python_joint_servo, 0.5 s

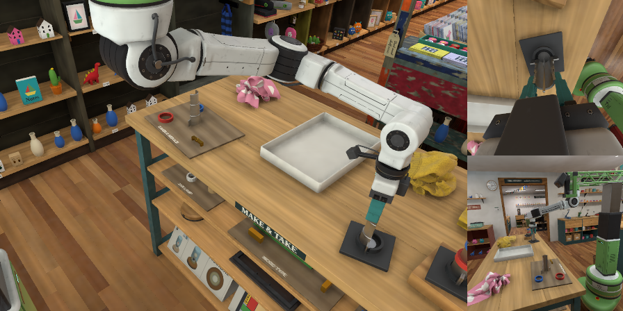R joints -5 77 96 79 -78 -82 -13, 743 -330 126, 0 0 -100, -89 -45 0, 38. Torso joints 551. Base. Camera 86 -628 757, 48 63 -61, 82 -58 4
arm.servo_j([-0.083, 1.343, 1.674, 1.387, -1.363, -1.428, -0.226])
arm.gripper.move(0.038)
torso.move(0.551)
base.move(0.000, 0.000, 0.000)

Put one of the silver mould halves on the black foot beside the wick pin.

arm.servo_j([-0.082, 1.343, 1.673, 1.385, -1.365, -1.430, -0.224])
arm.gripper.move(0.056)
